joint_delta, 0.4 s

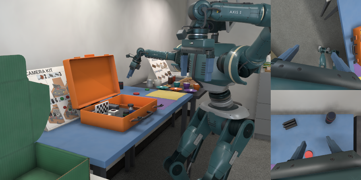R joints 98 128 -89 102 -99 74 15, 199 -694 130, 31 -27 -91, -66 -76 0, 68. L joints -30 133 38 86 126 -92 21, 461 351 299, 0 0 -100, 0 -100 0, 110. Torso joints 347. Base. Camera 1009 965 417, -45 -87 -21, -89 46 1

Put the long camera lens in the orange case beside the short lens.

R520428459343453456535500 L499500500501499501500500 T501 B500500500
